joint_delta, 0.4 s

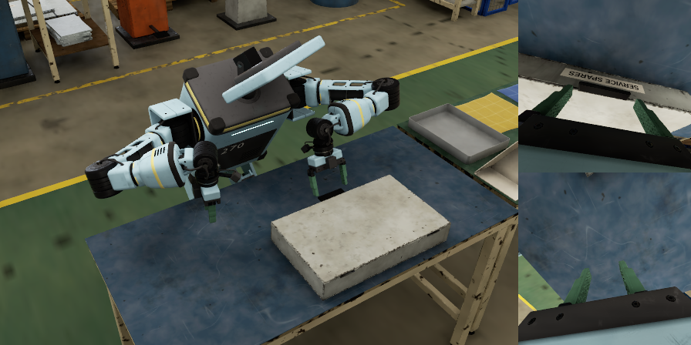R joints 131 66 -78 126 105 -104 -13, 402 -294 176, 0 0 -100, 97 -25 0, 51. L joints 135 42 -97 135 76 -85 -88, 437 146 109, 38 0 -93, 3 100 1, 110. Torso joints 340. Base. Camera 1538 -817 1272, -68 42 -61, 53 85 -1

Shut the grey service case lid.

L528532533492585483452500 B500500500
